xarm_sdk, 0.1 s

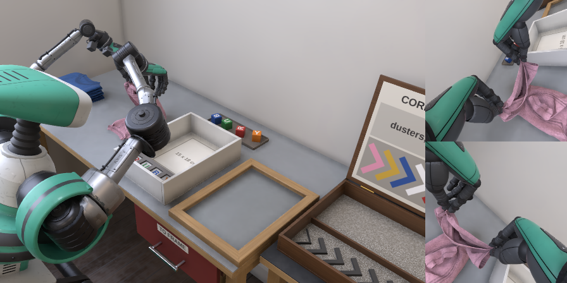R 640 180 158, 11 3 -99, 97 21 11, 0, tips 13 41 125, 22 51 126, 2 49 126, -13 47 121, -28 49 109. L 637 313 159, 8 -5 -99, -80 60 -10, 0, tips 14 -43 124, 21 -52 126, 5 -51 125, -12 -47 122, -27 -49 110. Base. Camera -164 -936 873, 58 59 -56, 72 -69 2
right.set_servo_cartesian([639.5, 180.1, 158.0, 173.5, -0.5, 102.2])
right.set_gripper_position(0)
right.move_thumb(13.2, 41.0, 125.0)
right.move_index(21.5, 50.8, 125.8)
right.move_middle(1.6, 49.1, 126.2)
right.move_ring(-12.5, 46.7, 121.1)
right.move_little(-27.9, 49.0, 108.7)
left.set_servo_cartesian([637.5, 313.3, 159.0, -174.3, 0.4, -126.8])
left.set_gripper_position(0)
left.move_thumb(14.2, -42.5, 124.4)
left.move_index(21.4, -52.1, 126.2)
left.move_middle(5.2, -51.4, 124.6)
left.move_ring(-12.5, -47.0, 122.1)
left.move_little(-27.5, -49.1, 109.6)
base.move(0.0, 0.0, 0.0)

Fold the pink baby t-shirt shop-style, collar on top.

right.set_servo_cartesian([618.5, 179.8, 150.4, 176.7, -0.9, 100.6])
right.move_thumb(20.2, 82.0, 101.4)
right.move_index(18.1, 27.1, 114.2)
right.move_middle(5.6, 36.7, 119.5)
right.move_little(-27.6, 49.4, 109.1)
left.set_servo_cartesian([618.7, 312.9, 150.3, -177.3, 0.3, -128.8])
left.move_thumb(20.3, -81.0, 101.9)
left.move_index(18.1, -27.3, 114.0)
left.move_middle(5.1, -41.9, 119.8)
left.move_ring(-12.5, -47.5, 122.0)
left.move_little(-27.4, -49.1, 109.7)
base.move(-0.1, -0.2, 0.0)
